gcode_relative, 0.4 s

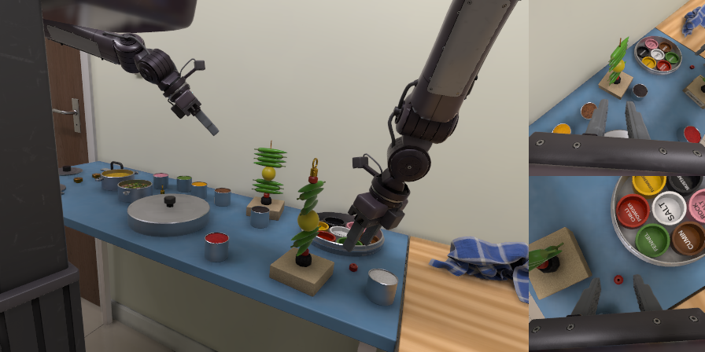R 382 -336 891, 11 32 -94, 95 -31 0, 47. L 385 100 1069, 53 -45 -72, -65 -76 -1, 25. Base. Camera -233 -510 1188, 79 55 -27, 59 -81 7

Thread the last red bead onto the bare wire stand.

T1 G91 G1 X0.2 Y-0.3 Z-4.3 A0.0 B0.0 C0.0 S28.3
